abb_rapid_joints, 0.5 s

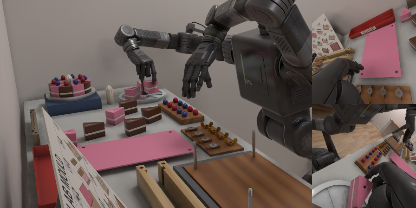R joints 90 80 -68 92 134 -104 -85, 369 -391 941, -5 11 -99, -30 95 12, 43, tips 15 8 124, 15 87 126, 6 45 63, -11 43 56, -22 41 51. L joints 144 28 -98 131 100 -98 127, 356 99 1014, 0 0 -100, -87 -50 0, 96, tips 15 12 123, 21 -106 124, 4 -106 125, -13 -107 122, -28 -104 102. Torso joints 188. Base. Camera 841 1257 1337, -28 -92 -28, -95 31 -7
T_ROB_R: MoveAbsJ [90.3,80.0,-68.3,91.8,133.9,-104.3,-84.7], vmax, fine, tool0;
T_ROB_R: g_MoveTo 42.7;
T_ROB_R: Set_thumb [15.2,8.0,124.5];
T_ROB_R: Set_index [15.3,86.7,125.7];
T_ROB_R: Set_middle [6.2,44.7,62.7];
T_ROB_R: Set_ring [-10.5,42.6,56.1];
T_ROB_R: Set_little [-21.9,41.2,51.3];
T_ROB_L: MoveAbsJ [144.1,27.7,-98.2,130.8,100.0,-98.3,126.7], vmax, fine, tool0;
T_ROB_L: g_MoveTo 96.0;
T_ROB_L: Set_thumb [15.1,12.0,123.1];
T_ROB_L: Set_index [21.1,-105.7,124.2];
T_ROB_L: Set_middle [4.0,-106.2,125.3];
T_ROB_L: Set_ring [-12.5,-106.9,121.5];
T_ROB_L: Set_little [-28.1,-104.4,102.2];
Set_torso [187.5];
Set_base [0.0,0.0,0.0];

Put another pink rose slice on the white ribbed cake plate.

T_ROB_R: MoveAbsJ [87.7,80.8,-69.1,92.2,132.7,-101.7,-88.0], vmax, fine, tool0;
T_ROB_R: g_MoveTo 27.7;
T_ROB_R: Set_thumb [16.1,19.4,124.6];
T_ROB_R: Set_index [15.2,76.4,125.6];
T_ROB_R: Set_middle [6.2,44.8,62.7];
T_ROB_R: Set_ring [-10.7,42.8,55.7];
T_ROB_R: Set_little [-21.1,40.4,51.1];
Set_base [0.0,0.2,0.0];
